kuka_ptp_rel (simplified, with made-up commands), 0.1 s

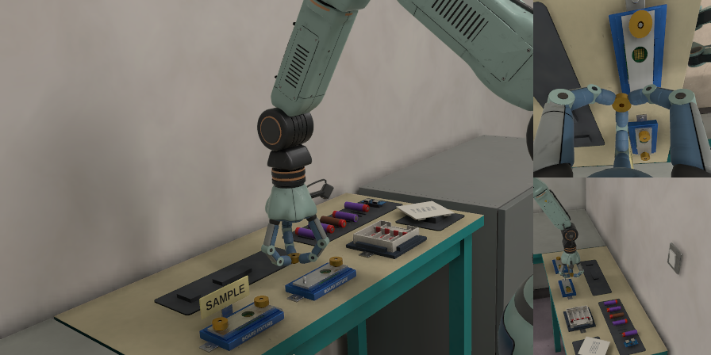R joints 18 33 110 5 30 -143, 430 -149 49, 1 0 -100, -50 86 0, 19, tips 0 -18 131, 15 9 132, -14 8 132. Torso joints 276. Base. Camera 53 842 485, 38 -89 -25, -93 -37 -8

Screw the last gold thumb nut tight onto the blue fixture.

PTP_REL {A1 -0.47, A2 -0.57, A3 1.78, A4 0.11, A5 -1.29, A6 -5.74}
GRIP(3.9)
